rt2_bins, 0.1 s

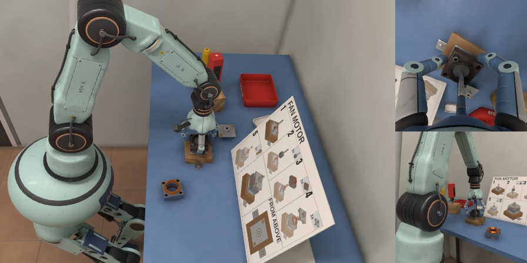R 327 118 61, 0 0 -100, -17 98 0, 66, tips 0 -38 147, 37 21 147, -36 21 147. Base. Camera 356 -683 998, -3 67 -74, 99 12 7

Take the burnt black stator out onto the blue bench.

0 128 128 128 128 128 128 170 128 133 126 122 124 126 134 124 126 128 128 128
